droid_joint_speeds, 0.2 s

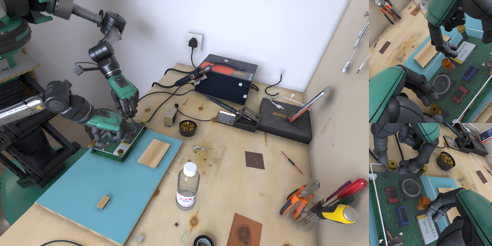R joints 49 24 -43 94 49 -71 -8, 548 -29 61, 1 -1 -100, 63 78 0, 47, tips 15 17 124, 24 79 125, 6 78 125, -10 41 65, -22 40 58. L joints 61 47 -68 116 36 -70 53, 506 95 66, 0 -1 -100, -97 24 0, 20, tips 15 -29 124, 24 -64 125, 6 -64 125, -10 -40 66, -21 -39 60. Torso joints 218. Base. Camera 926 -400 558, -27 72 -64, 91 41 7

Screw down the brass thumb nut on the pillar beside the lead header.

[0.00, 0.00, 0.00, 0.00, 0.00, 0.00, 0.00, 0.50, 0.000, 0.000, 0.000, 0.000, 0.000, 0.000, 0.000, 0.000, 0.000, 0.000, 0.000, 0.000, 0.000, 0.000, 0.000, 0.00, -0.01, -0.01, 0.00, -0.04, -0.02, 0.02, 0.81, -0.001, 0.007, 0.000, 0.000, 0.020, 0.000, 0.000, 0.015, 0.000, 0.000, 0.000, 0.000, 0.000, 0.000, 0.000, 0.000, 0.000, 0.000, 0.00]
